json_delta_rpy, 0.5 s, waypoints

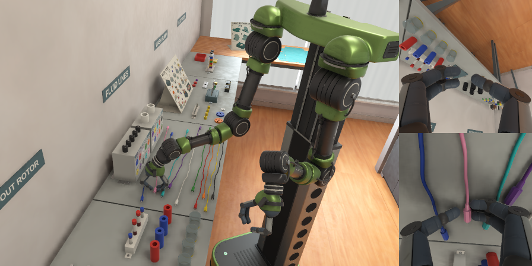R 575 -180 851, 5 11 -99, -95 32 -2, 16, tips 0 -17 129, 12 16 130, -12 16 130. L 398 337 1088, 47 -6 -88, -16 97 -15, 17, tips 0 18 129, 12 -16 130, -12 -16 130. Base. Camera 865 930 1895, -35 -77 -53, -93 37 7

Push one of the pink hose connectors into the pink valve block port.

{"right": {"position": {"x": -0.5, "y": 0.6, "z": -2.3}, "rotation": {"roll": 0.2, "pitch": 0.1, "yaw": 0.0}, "grip": 0.08, "thumb": {"thumb_x": 0.0, "thumb_y": 3.8, "thumb_z": 0.7}, "index": {"index_x": 0.0, "index_y": -3.4, "index_z": 0.6}, "middle": {"middle_x": 0.0, "middle_y": -4.5, "middle_z": 0.0}}, "left": {"position": {"x": 0.4, "y": 0.5, "z": -0.3}, "rotation": {"roll": -0.3, "pitch": -0.1, "yaw": 0.2}, "thumb": {"thumb_x": 0.0, "thumb_y": 0.3, "thumb_z": -0.3}, "index": {"index_x": 0.0, "index_y": -0.4, "index_z": 0.2}, "middle": {"middle_x": 0.0, "middle_y": -0.4, "middle_z": 0.2}}}
